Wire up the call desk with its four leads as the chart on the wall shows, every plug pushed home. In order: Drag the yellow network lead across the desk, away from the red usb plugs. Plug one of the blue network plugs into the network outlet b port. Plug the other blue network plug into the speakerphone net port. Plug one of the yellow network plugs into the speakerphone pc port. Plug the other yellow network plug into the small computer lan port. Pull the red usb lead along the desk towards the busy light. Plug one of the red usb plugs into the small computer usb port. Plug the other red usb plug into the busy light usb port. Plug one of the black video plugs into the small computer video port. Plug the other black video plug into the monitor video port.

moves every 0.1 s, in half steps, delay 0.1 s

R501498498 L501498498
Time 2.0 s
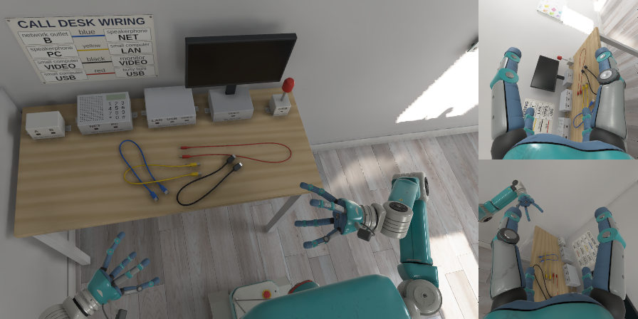C563 R568683303400508505505504600126t500427623i572500623m500572623r428500623e667718339 L470722283571508570561543433126t500573623i573500623m500427623r427500623e462780226

R501494498 L501494498
R501484498e491496500 L501484498e501490507
R500470496e487488500 L499470497e503476511
R500460496e488478498 L499460497e504466509
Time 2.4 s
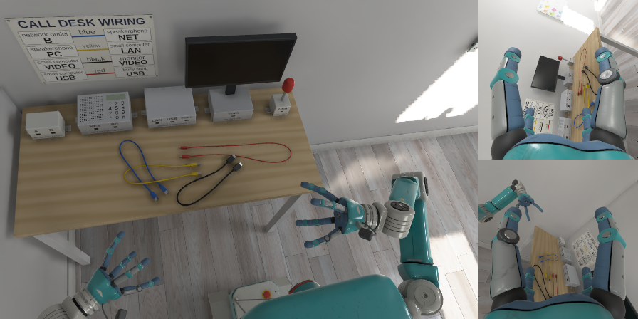C563 R568681303400508505505504600126t500427623i572500623m500572623r428500623e666718339 L470720283571508570561543433126t500573623i573500623m500427623r427500623e462779227

R502452496e490468497 L501452498e501458507
R501448498e491464495 L501448498e498456508
R500454500e493466496 L501454498e500458504
R500458500e496468495 L501458498e503462504
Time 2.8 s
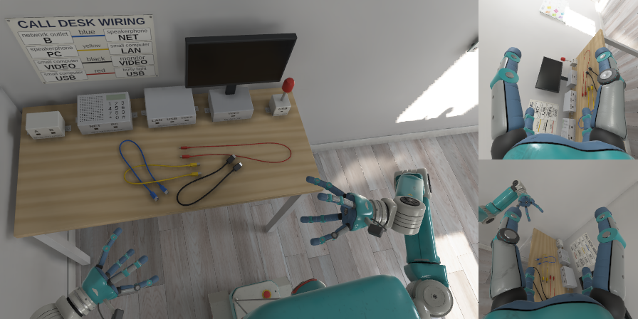C563 R568670303400508505505504600126t500427623i572500623m500572623r428500623e664711338 L470709283571508570561543433126t500573623i573500623m500427623r427500623e462770229

R501458498e497468496 L501458498e503462504
R501460498e497470496 L500460500e504462502
R501456498e496466495 L500456500e502460501
R501458498e497468496 L501458498e504462502
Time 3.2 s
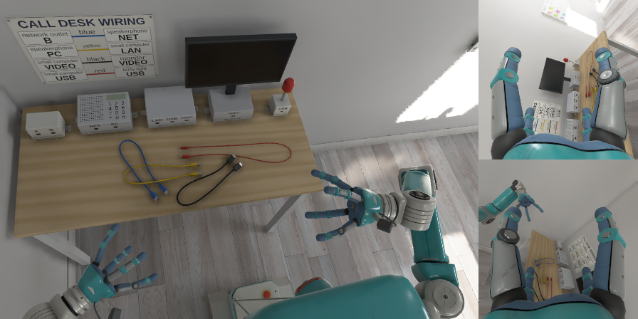C563 R568662303400508505505504600126t500427623i572500623m500572623r428500623e663704337 L470701283571508570561542433126t500573623i573500623m500427623r427500623e462761230

R500458500e497468496 L501458498e504462502
R500460500e496468498 L501460498e504462500
R501456498e495464497 L500454500e502458501
R501456498e496464498 L500456500e502458501
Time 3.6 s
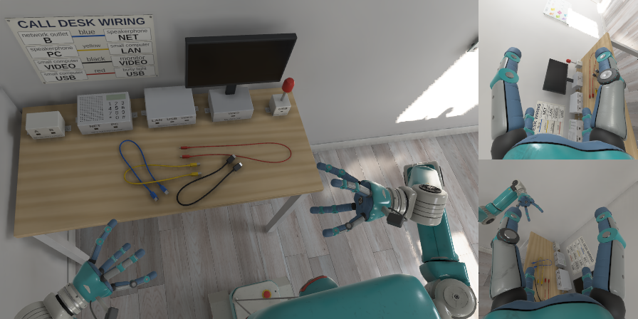C563 R568653303400508505505504600126t500427623i572500623m500572623r428500623e662696336 L470692283571508570561543433126t500573623i573500623m500427623r427500623e463752230

R500456500e495466497 L501456498e502460501
R500458500e495468497 L501458498e502462501
R500464500e494472499 L500464500e504464500
R501474498e496482498 L500474500e509472500
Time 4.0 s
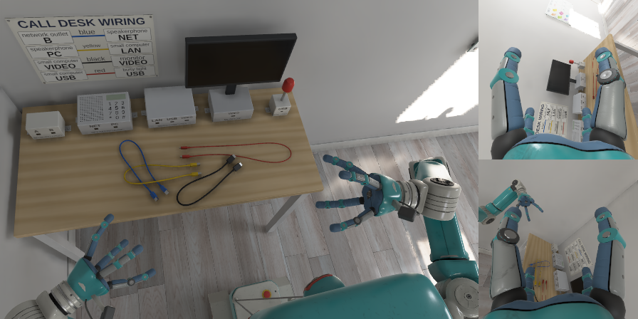C563 R568644303400508505505504600126t500427623i572500623m500572623r428500623e661688336 L470683283571508570561543433126t500573623i573500623m500427623r427500623e463743230

R501486498e494494499 L501486498
hold
hold
hold
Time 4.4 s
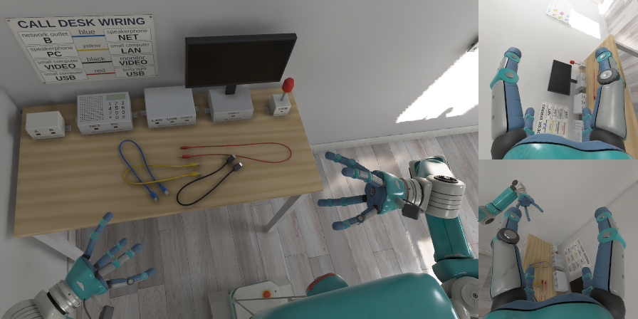C563 R568642303400508505505504600126t500427623i572500623m500572623r428500623e660687336 L470681283571508570561542433126t500573623i573500623m500427623r427500623e464740230

hold
Lt500498500i497500500m500503500r503500500
Lt500492501i492500501m500508501r508500501
Lt500474506i474500506m500526506r526500506
Lt500473504i474500504m500526504r526500504
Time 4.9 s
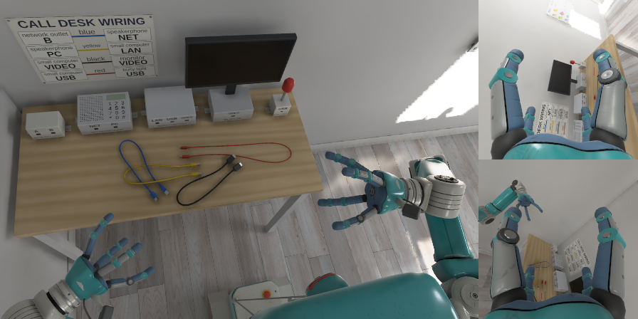C563 R568642303400508505505504600126t500427623i572500623m500572623r428500623e660686336 L470681283571508570561542433122t500568624i568500624m500432624r432500624e464739230

Lt500476502i474500502m500526502r526500502
Lt500485499m500526499
Lt500488498i487500498m500526497r513500498
Lt500489496i490500497m500525495r510500497
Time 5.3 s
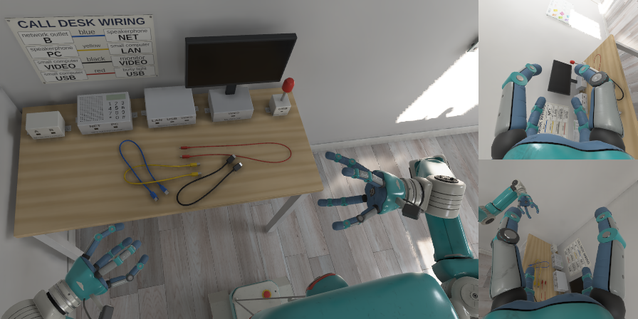C563 R568642303400508505505504600126t500427623i572500623m500572623r428500623e660686336 L470681283571508570561542433063t500540627i540500627m500463627r460500627e464739230

Li491500496m500524492r509500496
Lm500523490
Lm500521488
Lm500520486
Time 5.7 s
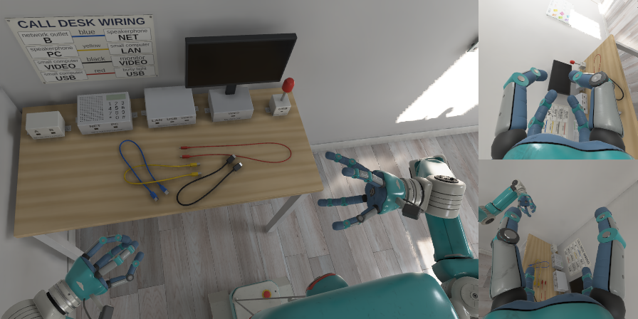C563 R568642303400508505505504600126t500427623i572500623m500572623r428500623e660686336 L470681283571508570561542433025t500530623i530500623m500492619r470500623e464739230

Lm500518484
Lm500516483
L499496497m500513483
Lm500508486
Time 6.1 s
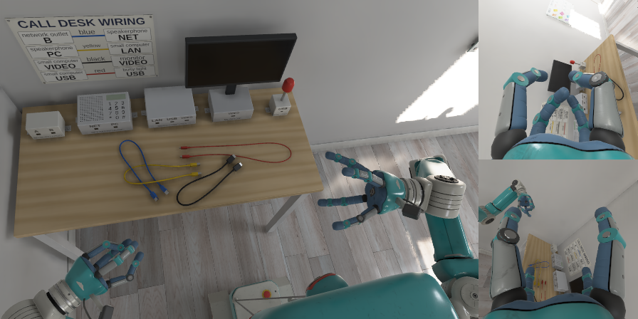C563 R568642303400508505505504600126t500427623i572500623m500572623r428500623e660686336 L470681283571508570561542433004t500530623i530500623m500512601r470500623e464739230

L501496498m500504488
L501496498m500501491
Lm500500492
Lm500499492
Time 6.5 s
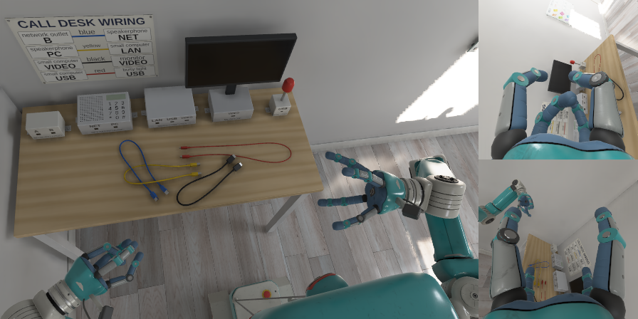C563 R568642303400508505505504600126t500427623i572500623m500572623r428500623e660686336 L470680283571508570561542433000t500530623i530500623m500518587r470500623e464739230

Lm500499493
L503498504498500499500
L508498511495502497500m500500498
L513498518492504494500
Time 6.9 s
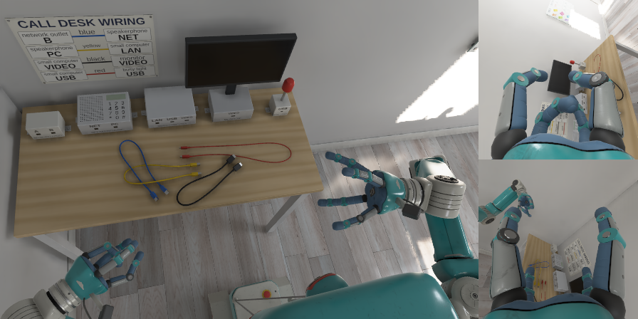C563 R568642303400508505505504600126t500427623i572500623m500572623r428500623e660686336 L470680284571508570561541433000t500530623i530500623m500517579r470500623e464739230

L517500527489504492500
L523502534485504490500e504498522
L528502542481506490500e505496530
L536502548479506489500e504496531
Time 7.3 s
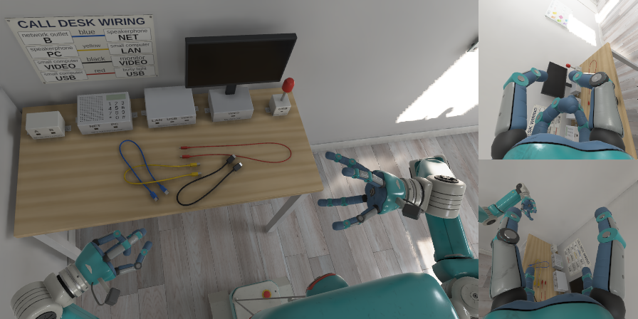C563 R568641303400508505505504600126t500427623i572500623m500572623r428500623e660686336 L474681290574510566561530427000t500530623i530500623m500517579r470500623e464738233

L544504554475506487500e502496530
L551506558472508485500e503494533
L559506560469508486500e505492539
L567508562465508489500e506490541
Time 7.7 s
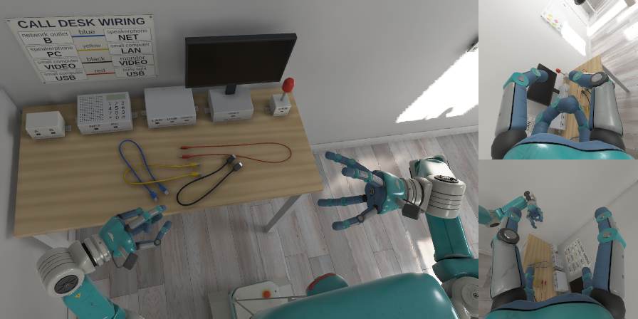C563 R568642303400508505505504600126t500427623i572500623m500572623r428500623e660686336 L485683303579515559559509420000t500530623i530500623m500517579r470500623e464737241

L577512565463506489500e506488544
L583516561460506490500
L591518559460506490500
L598520554458504494500
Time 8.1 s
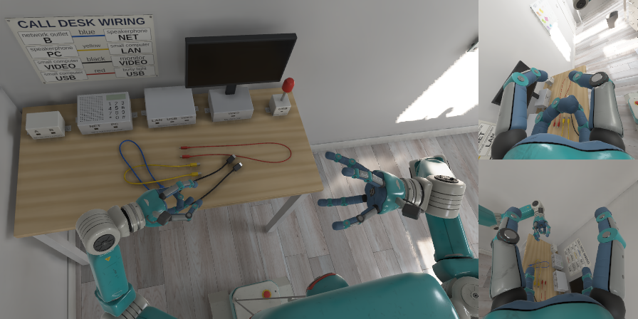C563 R568642303400508505505504600126t500427623i572500623m500572623r428500623e660686336 L502687316583525549554480418000t500530623i530500623m500517579r470500623e466734250

L606526548456502497500
L608530543455502499500
L610536535457500500500e515480549
L612542527458498503500e515476544
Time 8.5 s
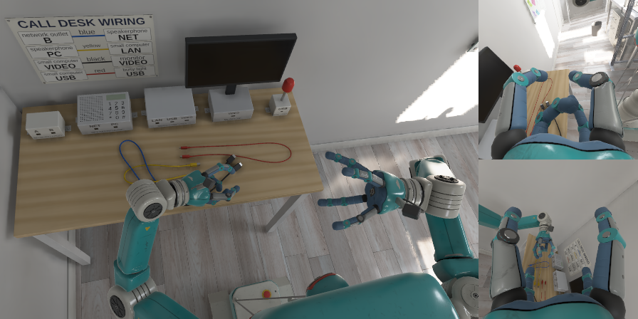C563 R568642303400508505505504600126t500427623i572500623m500572623r428500623e660686336 L525694327585538537552454428000t500530623i530500623m500517579r470500623e468730261

L610546519458496507500e515474544
L605550510459496510500e515472544
L600558503460494511500e517474541
L593562495464490513500e518470539
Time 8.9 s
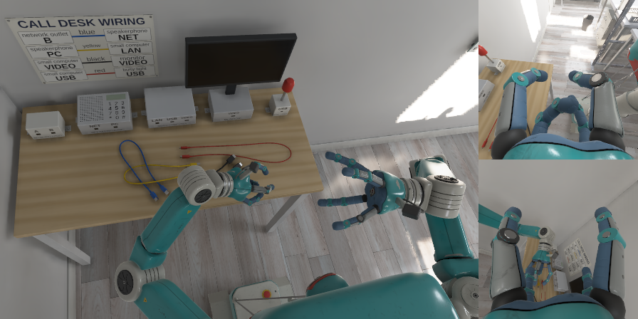C563 R568642303400508505505504600126t500427623i572500623m500572623r428500623e660686336 L549705330581553525557437447000t500530623i530500623m500517579r470500623e472724271

L588566487465490515500e517472536
L576566483467488516500e518472534
L567570481468486517500e517470532
L555572477473486517500e515470528
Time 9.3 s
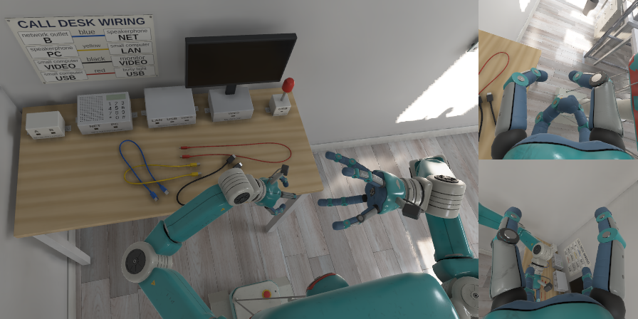C563 R568642303400508505505504600126t500427623i572500623m500572623r428500623e660686336 L567721328572567516569434470000t500530623i530500623m500517579r470500623e476718280

L546572472477486517500e516472526
L534568473479486518500e515472524
L526566473481486519500e516474522
L518562473483486516500e513474518
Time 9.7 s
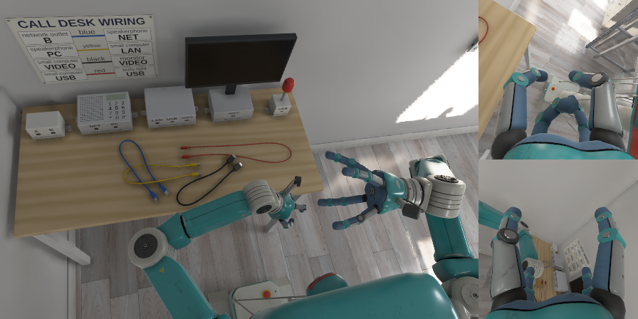C563 R568641303400508505505504600126t500427623i572500623m500572623r428500623e660686336 L576737322561579511580440489000t500530623i530500623m500517579r470500623e479712285

L511558474485486515500e510474516
L503554477487488516500e512476515
L500548478490488515500e513482514
L497542480491488513500e510482512
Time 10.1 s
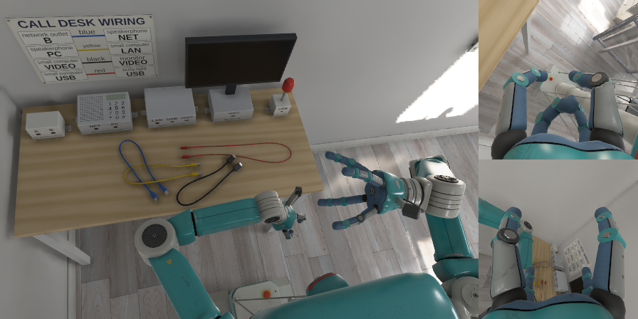C563 R568641303400508505505504600126t500427623i572500623m500572623r428500623e660686336 L577751317550586507586450503000t500530623i530500623m500517579r470500623e482706289

L495536484493490510500e509486509
L493530487495492509500e503484506
L495522488496494507500e508490506
L496516491496496507500e506494505
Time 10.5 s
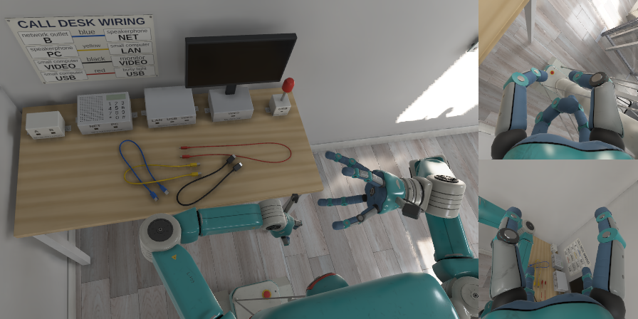C563 R568641303400508505505504600126t500427623i572500623m500572623r428500623e660686336 L576759314543590507589457512000t500530623i530500623m500517579r470500623e484702291

L497510494e503494504
L497504496499498502500
hold
hold
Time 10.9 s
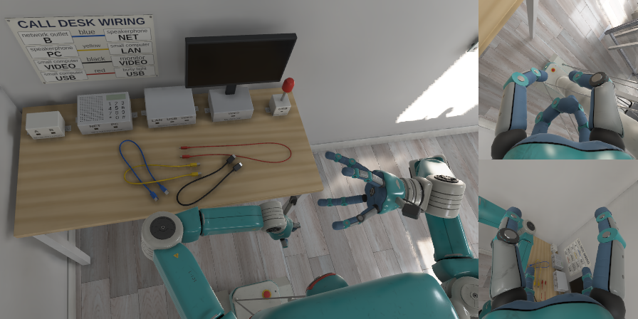C563 R568642303400508505505504600126t500427623i572500623m500572623r428500623e660686336 L575761313540591506590459514000t500530623i530500623m500517579r470500623e484701292

hold
B501500503
B502500509
B503500519
B504501527
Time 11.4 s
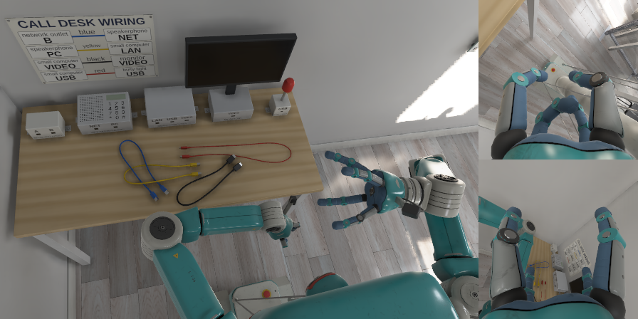C563 R567642304400508504504504600126t500427623i572500623m500572623r428500623e659686337 L575761313540591506590459515000t500530623i530500623m500517579r470500623e484701292

R498496495 L499496497 B505502533
B507503538
L498498499 B508504544
B509505549
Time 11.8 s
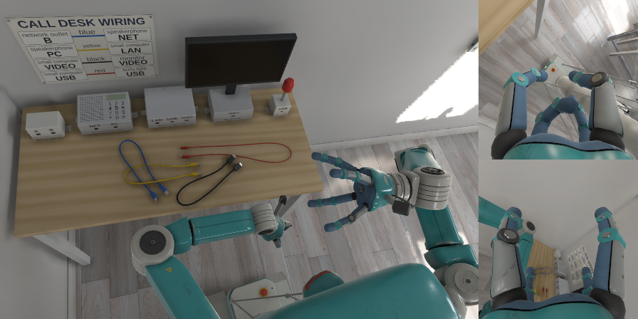C563 R561641302400507494494504600126t500427623i572500623m500572623r428500623e649686345 L567761313539591510588459524000t500530623i530500623m500517579r470500623e479701283

B511507552
L500498500 B512509554
R497500500 B512511556
B513513559
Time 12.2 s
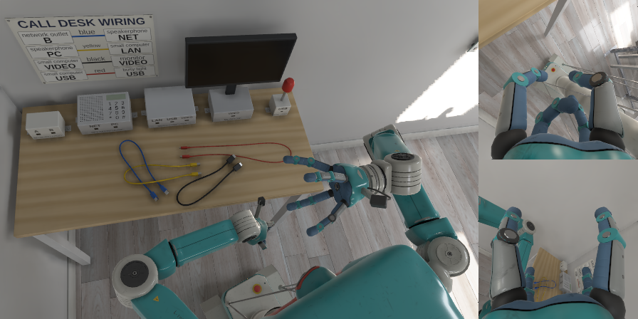C563 R549641300403508476476504597126t500427623i572500623m500572623r428500623e628686358 L553761311537591518582459540000t500530623i530500623m500517579r470500623e472701265

B515515562
L497498500 B516518559
B517520560
B518523560
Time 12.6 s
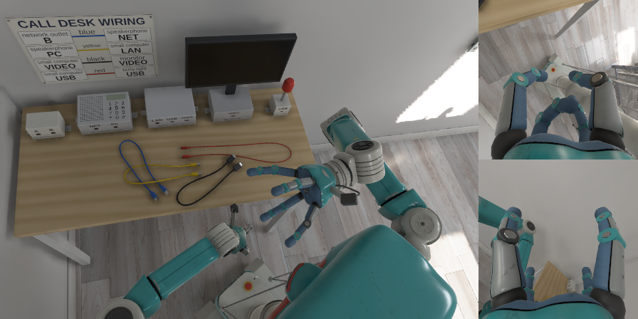C563 R534642293412508454454504589126t500427623i572500623m500572623r428500623e597686368 L536761305532591526571459558000t500530623i530500623m500517579r470500623e468701241

B519525559
B519527561
B518529561
L501498497 B518532559
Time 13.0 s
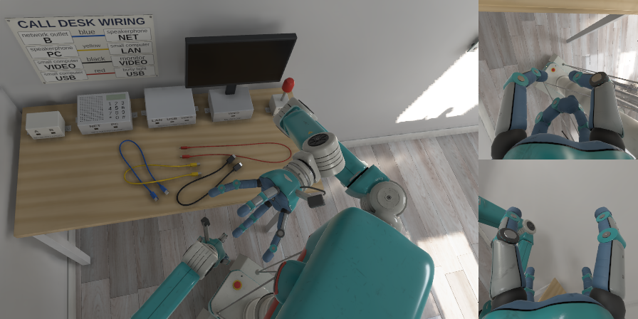C563 R520642284426508434434504575126t500427623i572500623m500572623r428500623e563686372 L518761296524591533554459573000t500530623i530500623m500517579r470500623e469701218

B517534557
B516536555
R500498498 L500498500 B516539551
B515541546
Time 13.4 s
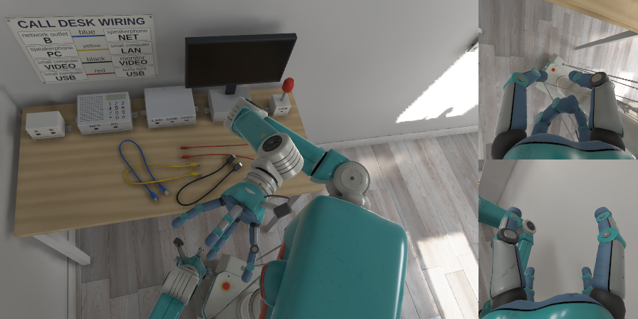C563 R508642273443508418418504557126t500427623i572500623m500572623r428500623e529686368 L504761284516591537536459584000t500530623i530500623m500517579r470500623e474701196

B513543543
B511545537
B510548530
B508550525
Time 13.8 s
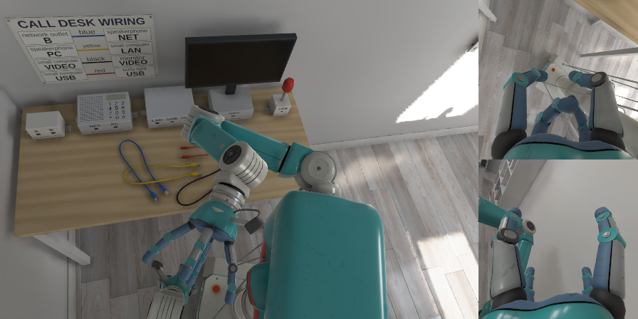C563 R500642262460508409408504540126t500427623i572500623m500572623r428500623e503686360 L494761272509591540519459589000t500530623i530500623m500517579r470500623e482701180

B507551520
B505553512
B503554505
R504496501 B501556498
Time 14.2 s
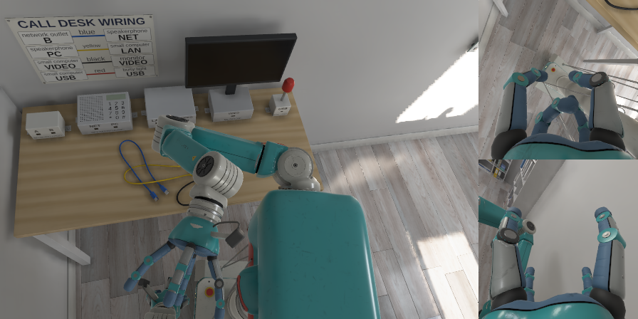C563 R495642254472508404404504528126t500427623i572500623m500572623r428500623e486686352 L488761264504591541507459591000t500530623i530500623m500517579r470500623e488701171

B500557491
hold
B497558478
B498556481
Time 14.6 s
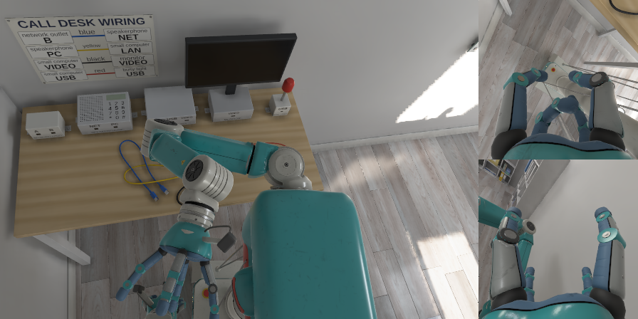C563 R493642253474508404404504527126t500427623i572500623m500572623r428500623e482686350 L486761262503591541506459591000t500530623i530500623m500517579r470500623e487701169

B501555487
B506555466
L498498501 B509555446
R504496507 L502496507 B511553432
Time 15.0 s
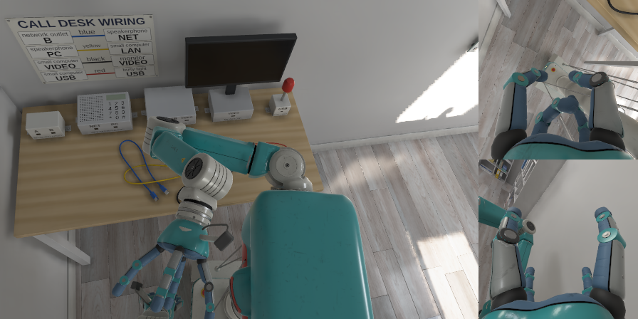C563 R491642254472508404404504529126t500427623i572500623m500572623r428500623e481686352 L483761263504591541507459591000t500530623i530500623m500517579r470500623e483701171

R507496504 B512551425
B515548418
R496500501 B517546410
L500500504 B519544404
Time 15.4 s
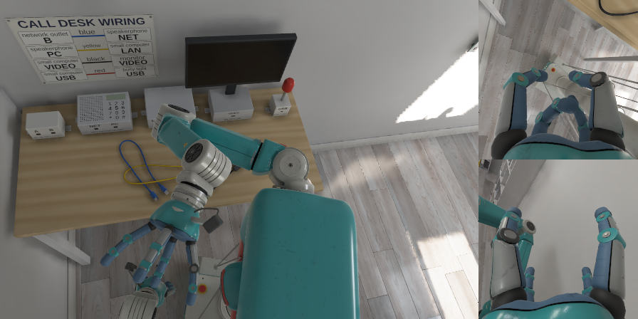C563 R484641264459508409409504541126t500427623i572500623m500572623r428500623e487686362 L478761274509591540520459589000t500530623i530500623m500517579r470500623e464701182

B521541401
R502498500 B523537398
R498498504500502500500 B525534393
B526530390
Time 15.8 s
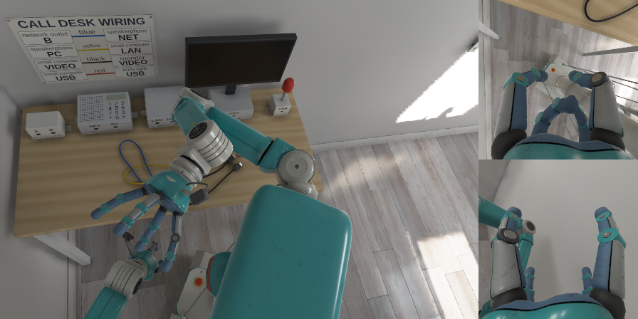C563 R476642280442508419419504559126t500427623i572500623m500572623r428500623e499686375 L472761291517591537537459583000t500530623i530500623m500517579r470500623e440701204

B527527390
B528523391
L501498502 B529519389
B529516388
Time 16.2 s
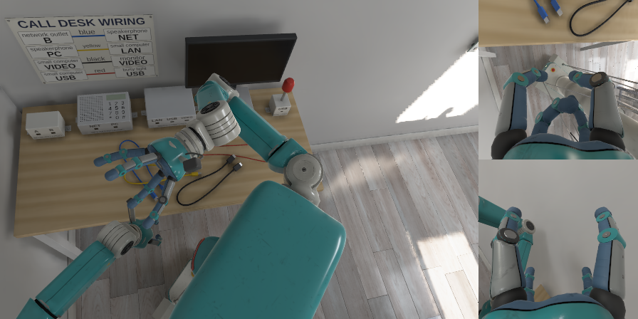C563 R471641300423508436436504577126t500427623i572500623m500572623r428500623e516686387 L469761312525591532556459572000t500530623i530500623m500517579r470500623e417701236

B530512391
R502498499 B530508396
B530505397
B529502399
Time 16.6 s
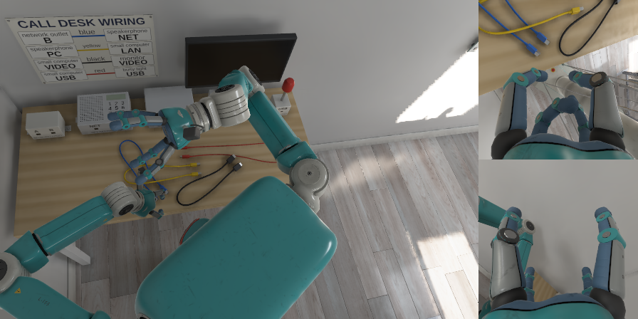C563 R470641322410508456456504590126t500427623i572500623m500572623r428500623e534686396 L471761334532591525572459556000t500530623i530500623m500517579r470500623e403701272

B527499408
B526496423
B525493439
B522491452
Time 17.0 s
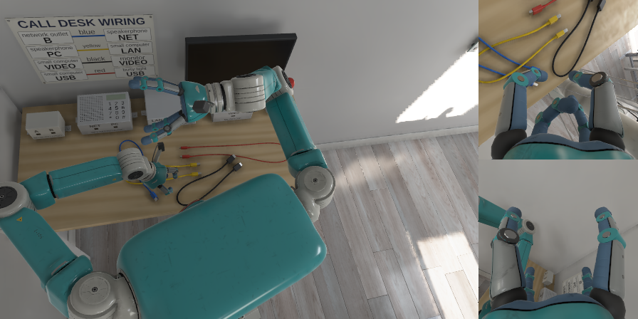C563 R475641343402508480480504598126t500427623i572500623m500572623r428500623e556686398 L480761354537591516584459537000t500530623i530500623m500517579r470500623e397701311

B519489467
R501498496500498500500 L500496497 B515488481
B512486492
R498498496 L497498498 B508485498
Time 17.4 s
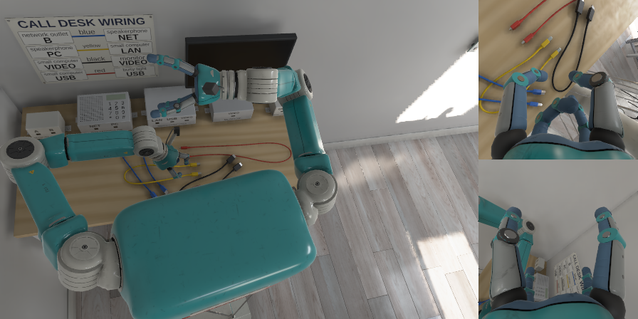C563 R480642357400507496496504600126t500427623i572500623m500572623r428500623e569686398 L487761367539591510589459523000t500530623i530500623m500517579r470500623e398701337

B504484503
R500496493 L500496496
hold
hold
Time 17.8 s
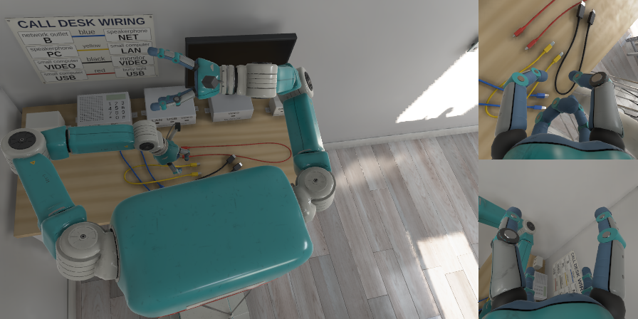C563 R480642360400508497497504600126t500427623i572500623m500572623r428500623e569686400 L486761370540591509589459522000t500530623i530500623m500517579r470500623e398701341

hold
hold
hold
B500500500 E498503
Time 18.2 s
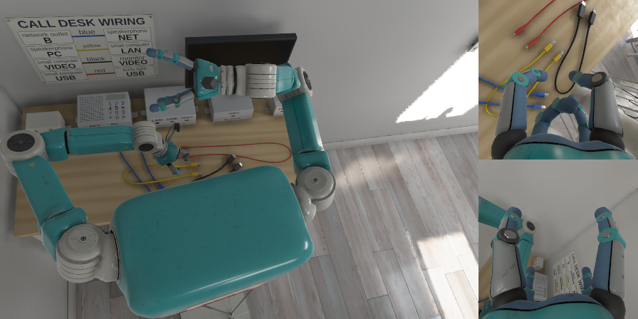C563 R480642359400508496496504600126t500427623i572500623m500572623r428500623e569686400 L486761370540591510589459522000t500530623i530500623m500517579r470500623e398701341

E486521
E466550
E447577
E440587
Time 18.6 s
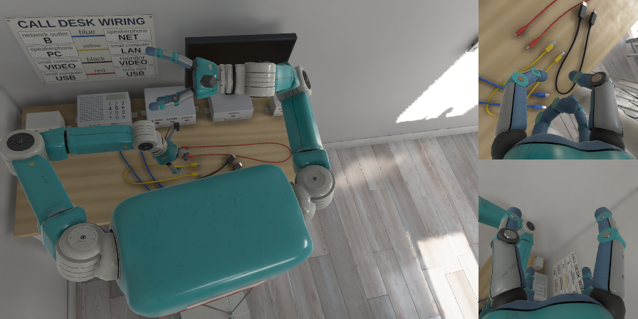C563 R479642360400508496496504600126t500427623i572500623m500572623r428500623e568686400 L486761370540591510589459522000t500530623i530500623m500517579r470500623e398701341

E448575
hold
hold
hold
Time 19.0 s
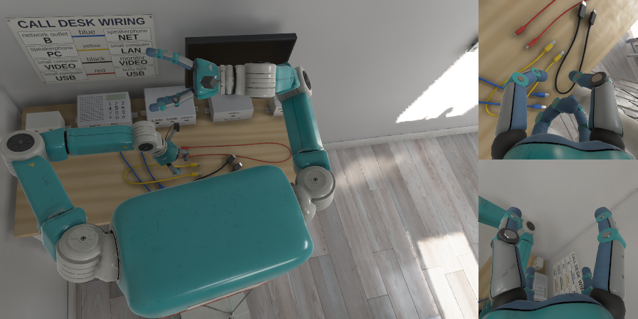C563 R479642360400508496496504600126t500427623i572500623m500572623r428500623e569686400 L486761370540591510589459522000t500530623i530500623m500517579r470500623e398701340

hold
hold
hold
hold
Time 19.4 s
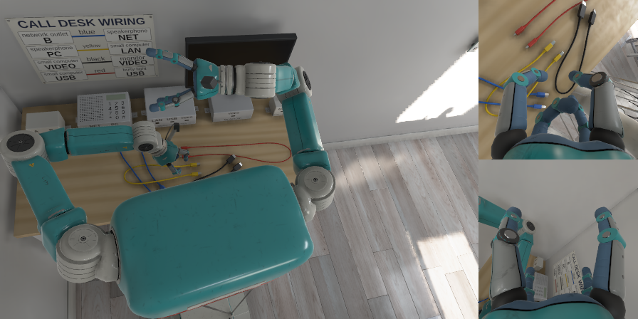C563 R479642360400508496496504600126t500427623i572500623m500572623r428500623e569686400 L486761370540591510589459522000t500530623i530500623m500517579r470500623e398701341

L501514498
L500534500501498498500
L499554502502498494500
L497568503502498494500
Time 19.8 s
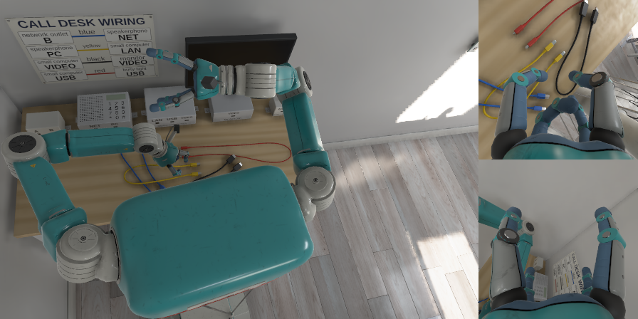C563 R480642359400508496496504600126t500427623i572500623m500572623r428500623e569686400 L486765370540591510588459523000t500530623i530500623m500517579r470500623e398704340

L497574503502496494500
L499570504504496495500
L499556502504498495500
L498538501
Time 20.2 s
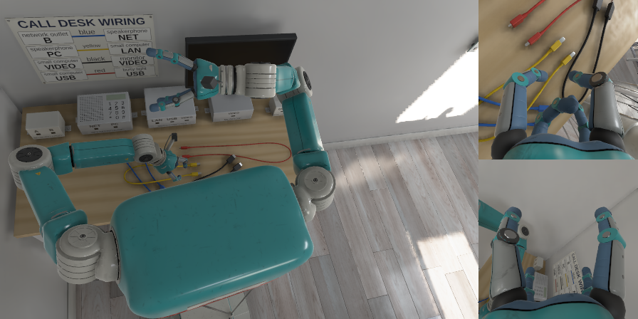C563 R479642360400508496496504600126t500427623i572500623m500572623r428500623e569686400 L486780371544589512586455524000t500530623i530500623m500517579r470500623e398715337

L498518499
hold
hold
hold
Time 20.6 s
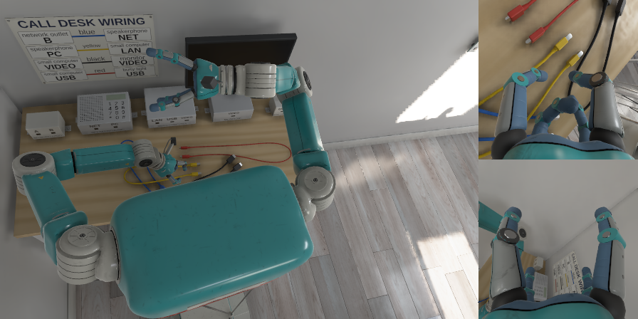C563 R480642360400508496496504600126t500427623i572500623m500572623r428500623e569686400 L485786371545588513585453524000t500530623i530500623m500517579r470500623e398719335

Lt500493500i489500502r511500502
hold
Li488500501r512500501
Li489500499r511500499
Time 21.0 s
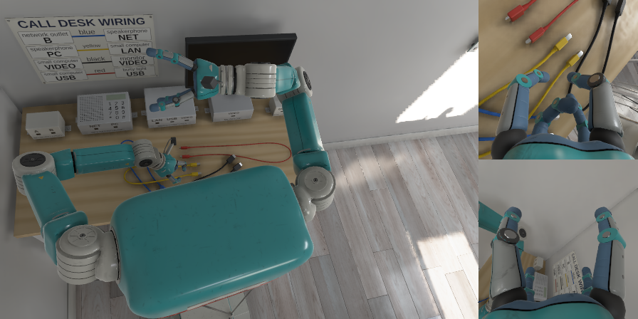C563 R480642360400508496496504600126t500427623i572500623m500572623r428500623e569686400 L485786371545588513585453524000t500525623i524500625m500517579r476500625e398719335

L500498500i492500498r508500498
hold
hold
hold
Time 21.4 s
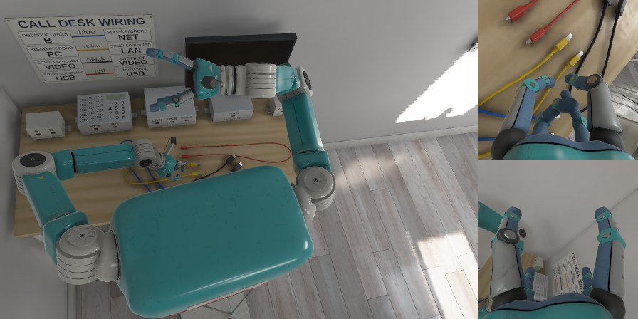C563 R480642360400508496496504600126t500427623i572500623m500572623r428500623e569686400 L485786371545589513585453524000t500523623i514500623m500517579r486500623e398719335

hold
L513506499
L522516502501498498500
L528524504
